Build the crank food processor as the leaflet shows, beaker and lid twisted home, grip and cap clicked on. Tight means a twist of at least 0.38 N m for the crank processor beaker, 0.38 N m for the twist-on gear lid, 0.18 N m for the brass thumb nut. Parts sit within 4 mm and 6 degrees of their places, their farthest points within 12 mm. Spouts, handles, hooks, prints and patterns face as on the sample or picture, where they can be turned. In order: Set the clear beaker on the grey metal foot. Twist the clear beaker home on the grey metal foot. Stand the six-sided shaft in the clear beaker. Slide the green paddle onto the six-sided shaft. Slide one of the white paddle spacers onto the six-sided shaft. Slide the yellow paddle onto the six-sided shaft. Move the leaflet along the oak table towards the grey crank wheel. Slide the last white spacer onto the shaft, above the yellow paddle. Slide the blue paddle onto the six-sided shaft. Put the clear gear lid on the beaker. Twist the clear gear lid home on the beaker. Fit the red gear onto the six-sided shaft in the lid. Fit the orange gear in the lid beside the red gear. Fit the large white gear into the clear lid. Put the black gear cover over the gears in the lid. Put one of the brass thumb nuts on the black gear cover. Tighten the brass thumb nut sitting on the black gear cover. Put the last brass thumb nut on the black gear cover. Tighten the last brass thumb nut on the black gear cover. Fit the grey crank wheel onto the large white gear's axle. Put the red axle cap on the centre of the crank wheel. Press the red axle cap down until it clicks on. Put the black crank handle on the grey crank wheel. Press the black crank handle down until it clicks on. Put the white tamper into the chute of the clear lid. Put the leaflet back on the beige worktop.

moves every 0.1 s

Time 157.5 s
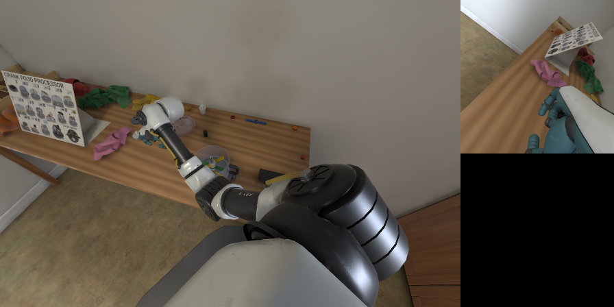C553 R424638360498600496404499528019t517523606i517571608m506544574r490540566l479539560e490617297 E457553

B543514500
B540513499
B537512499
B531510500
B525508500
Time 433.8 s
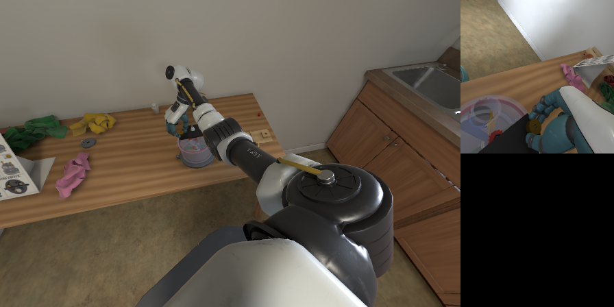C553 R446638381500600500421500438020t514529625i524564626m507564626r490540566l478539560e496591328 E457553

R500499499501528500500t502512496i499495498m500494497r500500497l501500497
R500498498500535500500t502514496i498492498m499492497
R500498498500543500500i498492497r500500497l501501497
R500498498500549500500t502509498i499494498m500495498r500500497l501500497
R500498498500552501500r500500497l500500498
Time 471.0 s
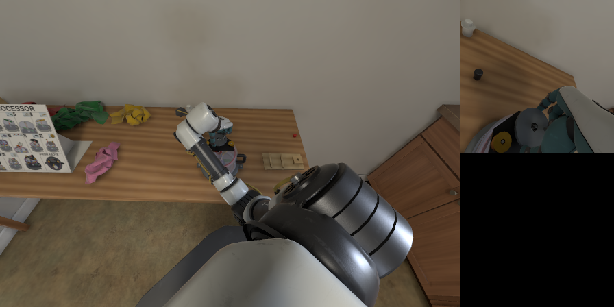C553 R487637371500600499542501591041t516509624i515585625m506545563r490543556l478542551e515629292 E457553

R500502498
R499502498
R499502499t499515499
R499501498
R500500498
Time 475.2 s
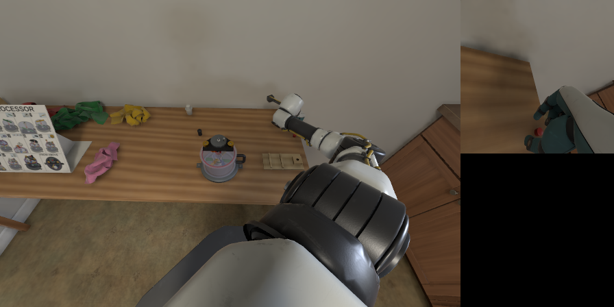C553 R574657410500600499563500577016t515525625i516568626m506544574r490540566l479539559e579593314 E457553

R540509489501503500500
R527505492500502500500
R513501495
R502498498
hold
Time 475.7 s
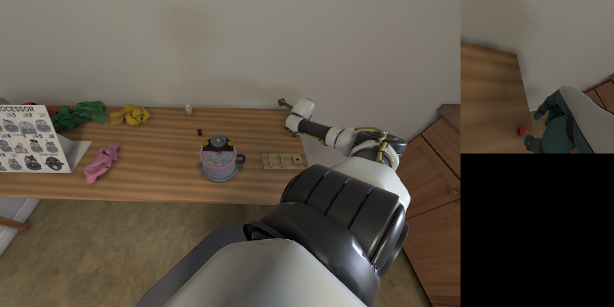C553 R584660408500600500565500576016t515525625i516568626m506544574r490540566l479539559e586586312 E457553

hold
hold
hold
R500509499
R500520499
R499525499
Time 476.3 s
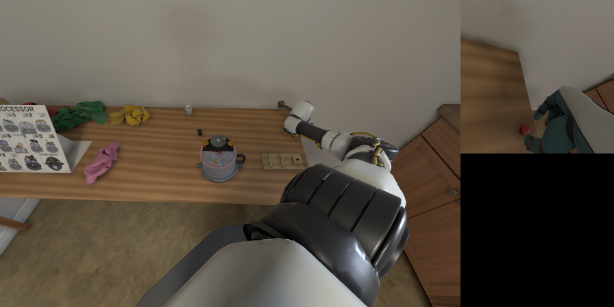C553 R584664408500600499565501576016t515525625i516568626m506544574r490540566l479539559e583592312 E457553

R499520499
R499512498
hold
R499498499
hold
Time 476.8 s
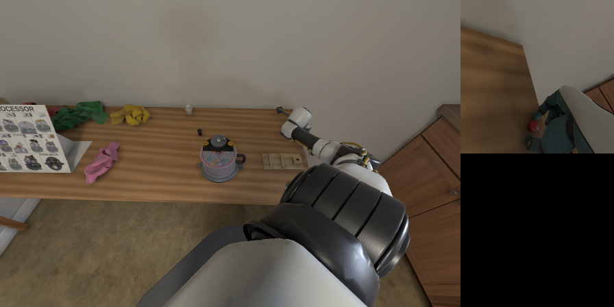C553 R584670408500600500565500576016t515525625i515568626m506544574r490540566l479539559e578598311 E457553

Ri499501500
hold
hold
R499498499
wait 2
Rt500507500i500495500
hold
Rt500506500i501494500
Rt500506500i501494500
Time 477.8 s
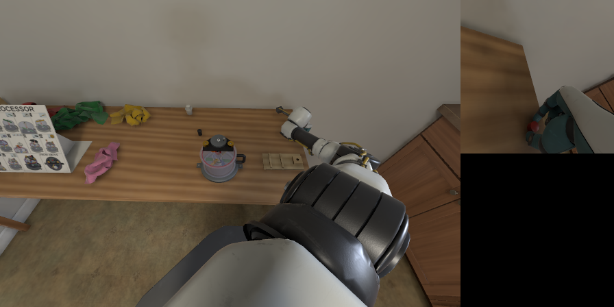C553 R584670408500600500565500576007t515531625i515563626m506544574r490540566l479539559e578598311 E457553

Rt500506500i501494500
Rt500503500i501493500
Rt500504498i501494498r500500499
Rt500509496i501490496m500500497r500500497l500500498
Rt501514495i502488495
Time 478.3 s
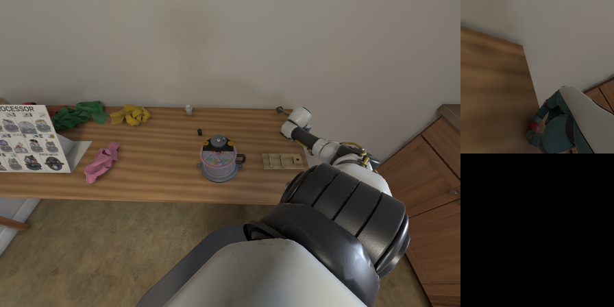C553 R584670408500600500565500576004t515533624i516560625m506544573r490540565l479539558e578598311 E457553

Rt501513496m500500497r500500497l501500497
Rm500500497r500500497
Rm500500497r500500497l501500498
Rm500500497r500500497l500500498
hold
Rm500500497r500500497l500500498
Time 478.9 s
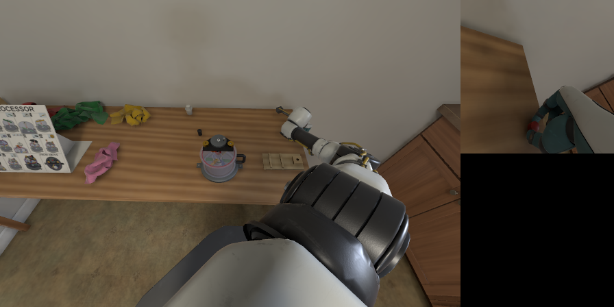C553 R584670408500600500565500576003t515534624i516560625m506544568r490540560l479539554e578598311 E457553

R498496499
R493484497m500500497r500501498l500501498
R486471495501498499500
R471468489500496499500t502512496m500501497r500501499l500501499
R458474483500494500500
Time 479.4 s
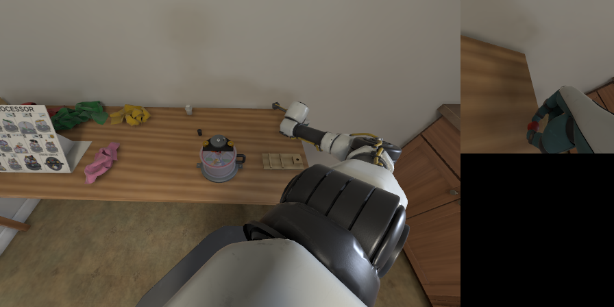C553 R575661405501600500562499578004t516534624i516560625m507545563r491541557l479540552e585590311 E457553

R452479481499493501500r499501499l500501499
R451480481499492500500
R450479481499492500500
R450479481500492500500r500502499
R450479482500492501500
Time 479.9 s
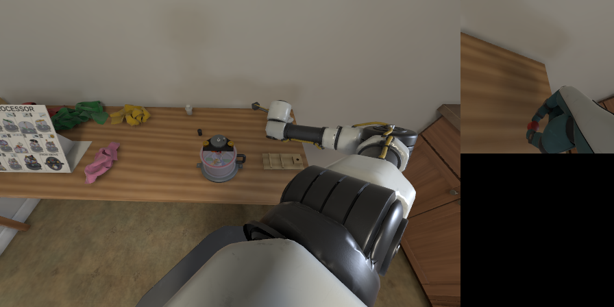C553 R551651396501600500551499586003t516534624i516560625m507545563r490542556l478541551e589581313 E457553

R450479482499492501500
R451480482499493500500
R451480482500493500500
R450480482500493500500
R451480482500492500500
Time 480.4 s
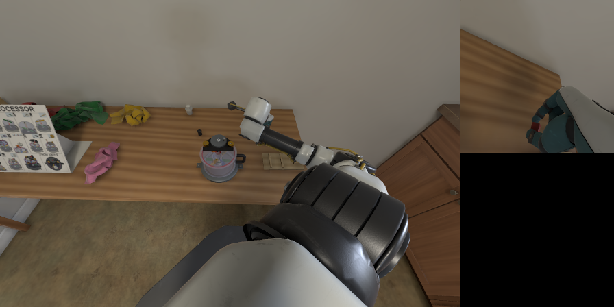C553 R526641386500600500539500592003t516534624i516560625m507545563r490543556l478541551e577602308 E457553

R450480482500492500500
R452479482500493500500
R451479482499493500500
R451480482499492500500
R450483482500492500500
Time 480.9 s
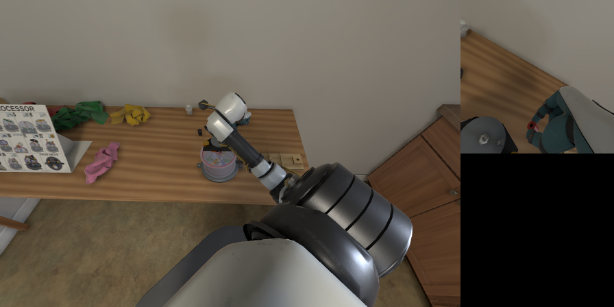C553 R502631377500600500526500596003t516534624i516560625m507545563r490543556l478541551e544623303 E457553

R451487482500493500500
R459495484500494500500
R472504488500495500500
R486505494
hold
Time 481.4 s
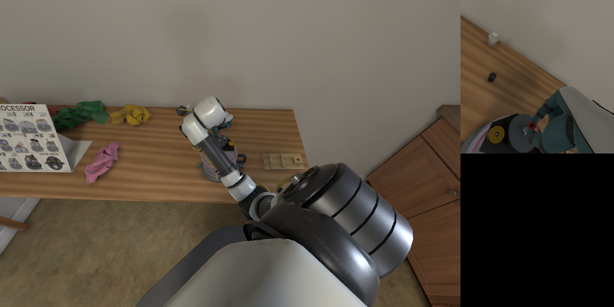C553 R487630372500600500518500598003t516534624i516560625m507545563r490543556l478541551e520628295 E457553

R500499499
hold
hold
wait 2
R498500499
R498502499
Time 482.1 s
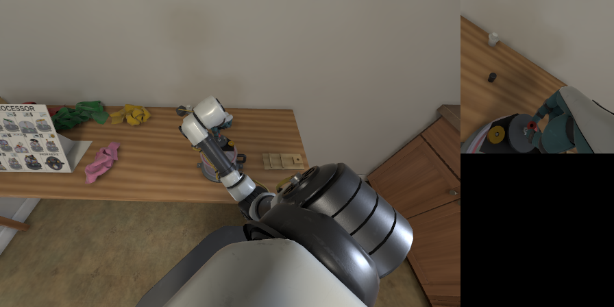C553 R487631372500600500518500598003t516534624i516560625m507545563r490543556l478541551e520628294 E457553

R499502499
R500502499
R501502500
R501502500
R501502500
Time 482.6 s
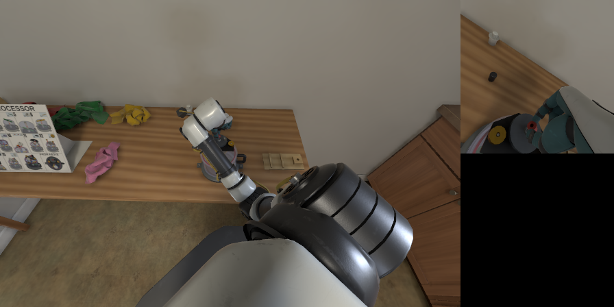C553 R487632372500600500518500598003t516534624i516560625m507545563r490543556l478541551e521629294 E457553

R501503500500500499500
R502504500
R501504500
R499498500500500500500
R498496499
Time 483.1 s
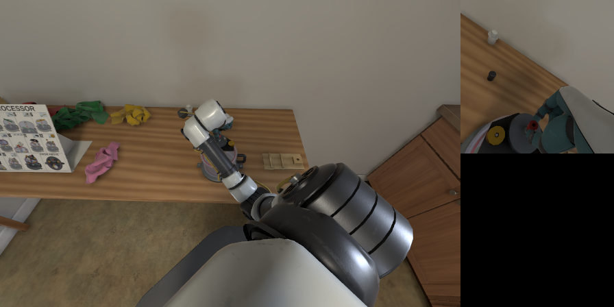C553 R487633373500600500519500598003t516534624i516560625m507545563r490543556l478541551e521629294 E457553

hold
hold
hold
hold
hold
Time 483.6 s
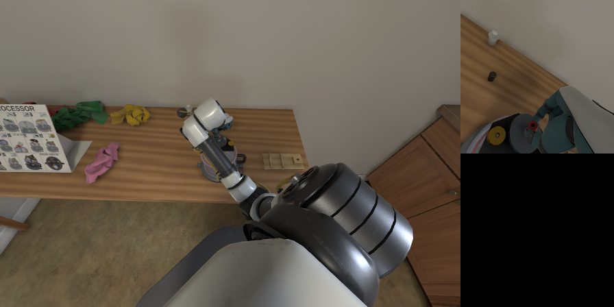C553 R487633372500600500519500598003t516534624i516560625m507545563r490543556l478541551e521629294 E457553

R500500499
R500502499
R500503499
R500502499
R501503498
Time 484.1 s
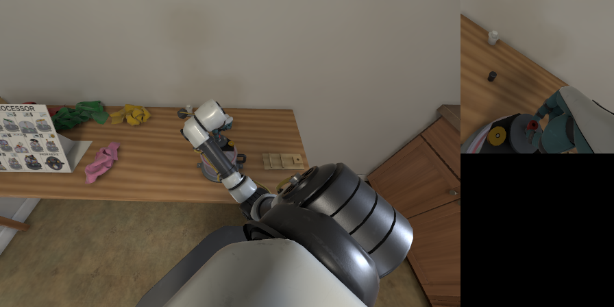C553 R487633373500600500519500598003t516534624i516560625m507545563r490543556l478541551e521629294 E457553

R501504498
R501504499
R500504499t500510497
R500504499
R499499499500500500500
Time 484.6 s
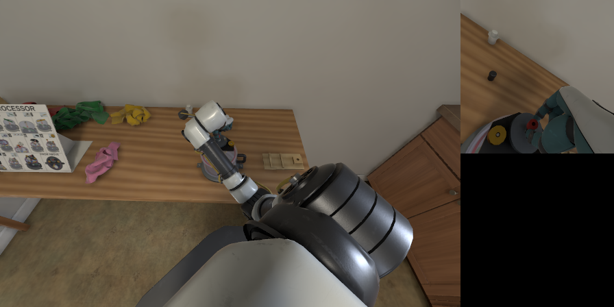C553 R487634373500600500519500598003t517534624i516560625m507545563r490543556l478541551e522629294 E457553

hold
hold
hold
hold
hold
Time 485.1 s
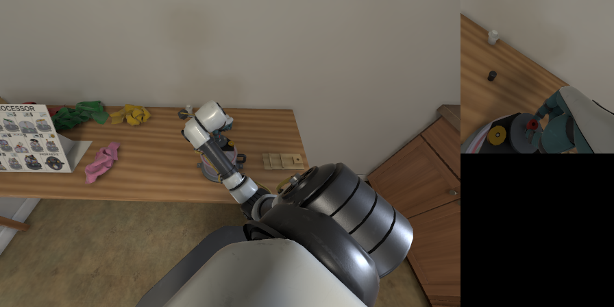C553 R487634373500600500519500598003t517534624i516560625m507545563r490543556l478541551e522629293 E457553

R500493498
R500488498
R500489499
hold
hold
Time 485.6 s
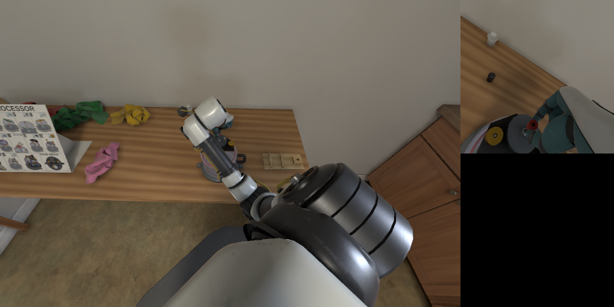C553 R487631372500600500518500598003t516534624i516560625m507545563r490543556l478541551e521628294 E457553

hold
R499498498500500501500
R499499496501499503500
R500500495501499505500
R501501494501500507500
R501501496501500506500
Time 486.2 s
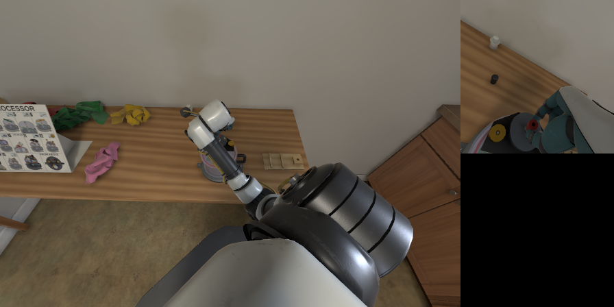C553 R487632371492600501518500598003t516534624i516560625m507545563r490543556l478541551e525629293 E457553

R501502498
R500502499
R500501500
R500501500
R501500500
